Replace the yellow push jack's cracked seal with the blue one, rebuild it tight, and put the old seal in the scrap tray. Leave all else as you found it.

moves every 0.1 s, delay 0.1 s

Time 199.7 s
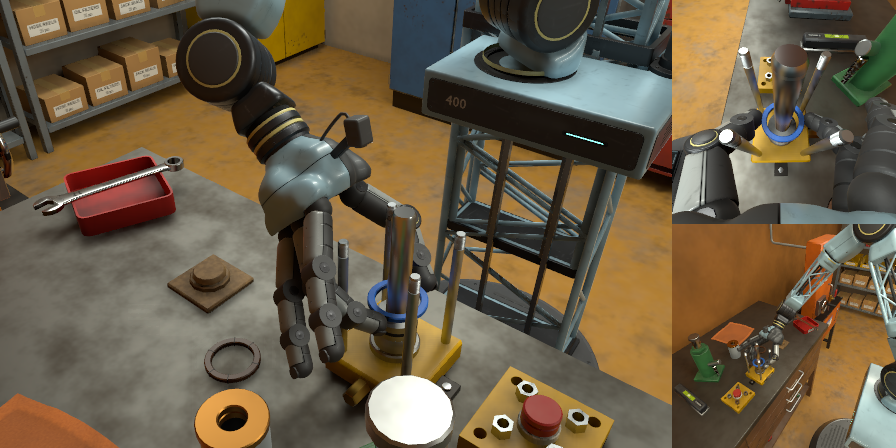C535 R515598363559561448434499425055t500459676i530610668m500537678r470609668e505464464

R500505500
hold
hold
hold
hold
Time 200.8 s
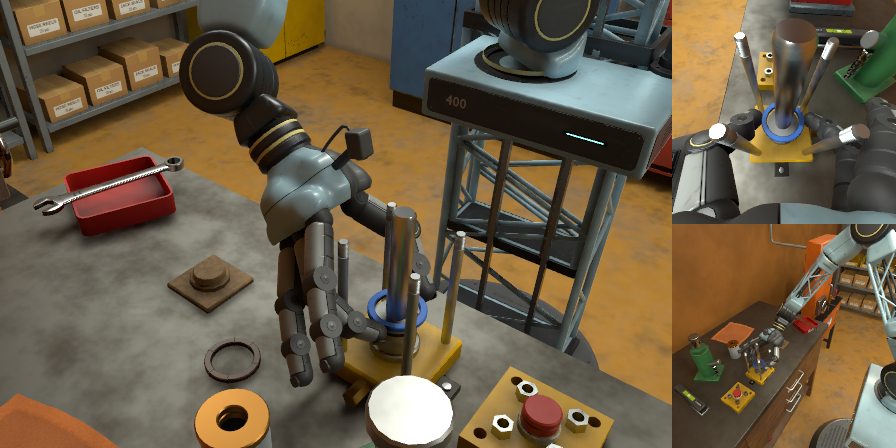C535 R515601363559561448434499425055t500459676i530610668m500537678r470609668e503465463

R500504500
hold
R500502500
hold
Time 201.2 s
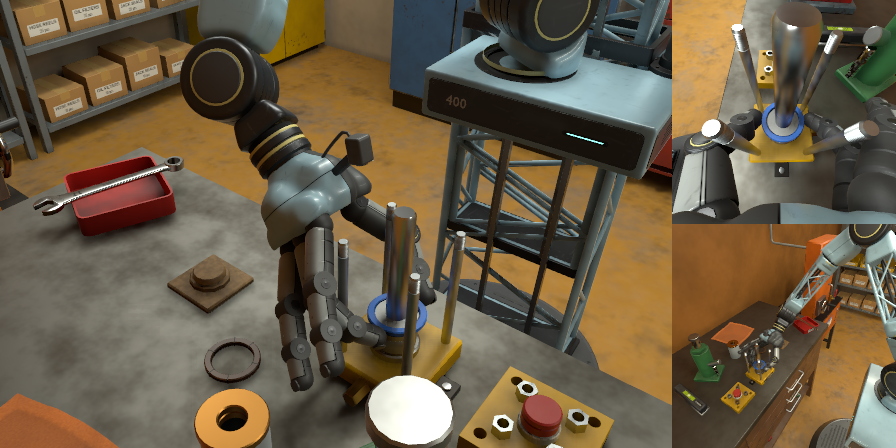C535 R515602363559561448434499425055t500459676i530610668m500537678r470609668e502466462

hold
hold
R500502500
R500505500
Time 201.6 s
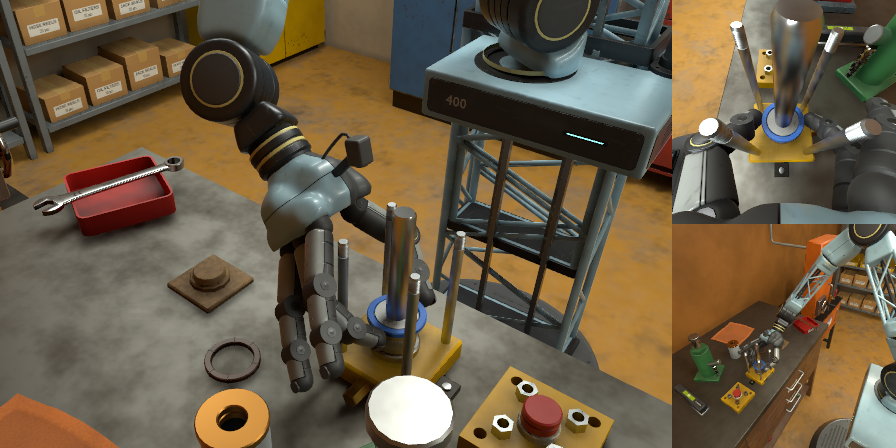C535 R515602363559561448434499425055t500459676i530610668m500537678r470609668e502467462

R500507500
R500507500t500506499i500501499m500492498r500502499
R500505500t500513497i500500499m500481495r500501500
R500504500t500522494i500497502m500469490r500497502
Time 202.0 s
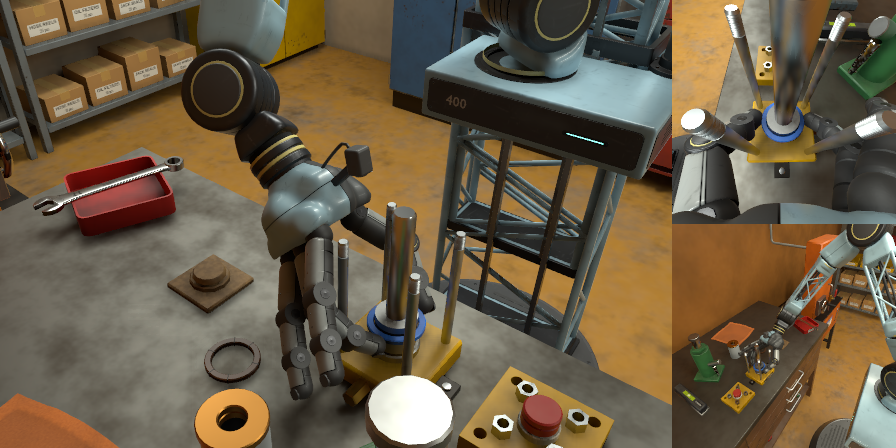C535 R515605363559561448434499425054t500459676i530610668m500536678r470611668e500468462

R500504500t500525493i500493504m500465488r500493504
R500504500i500493504m500465488r500493504
R500503500i500492505r500492504
R499503500i500493504m500465488r500492504
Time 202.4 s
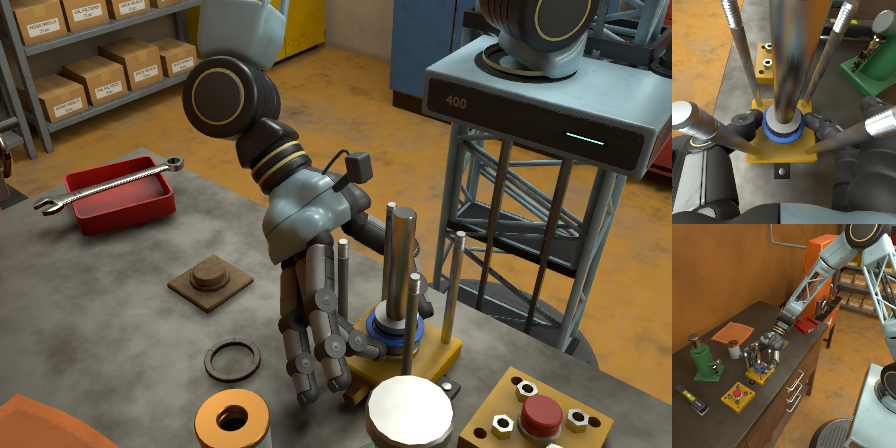C535 R515607363559561448434499425051t500461675i530604671m500535678r470604672e499469461

Ri500493504r500493504
R499502500
Ri500496501r500496502
Rt500522495m500468490
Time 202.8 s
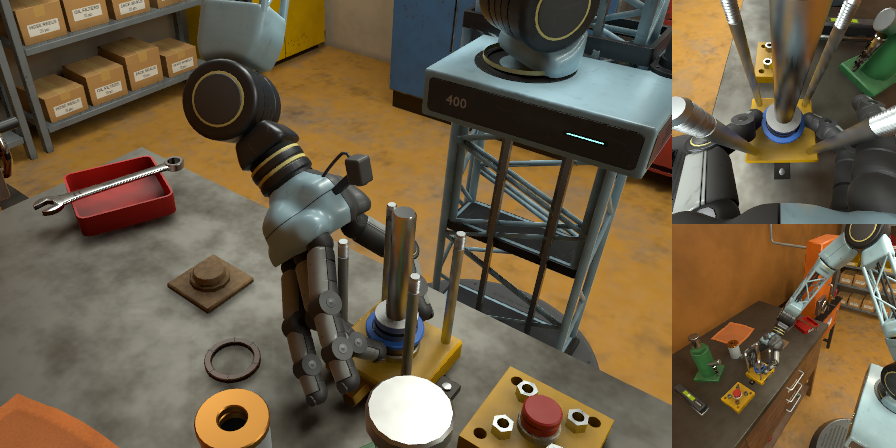C535 R515607363559561448434499425051t500461675i530596676m500535678r470596676e498470461

R500501500t500518496i500499500m500473492
R500500500t500513497m500481495
Rt500504499m500493499r500501500
Rt500499500m500499500
R500500500m500501500
hold
R500500500t500499500
Rt500498500m500501500
Rt500494500i500507497m500506500r500507496
Rt500493500i500518490m500509500r500515491
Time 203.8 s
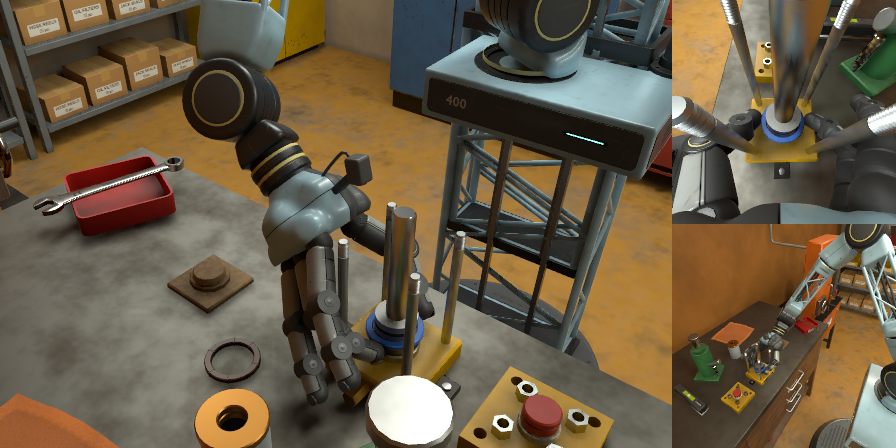C535 R515607363559561448434499425058t500457676i530595676m500538678r470596676e498470461

Rt500495500i500520489m500506500r500517490
Rt500499500i500519487r500516489
Ri500513490r500515489
Ri500508493r500511491
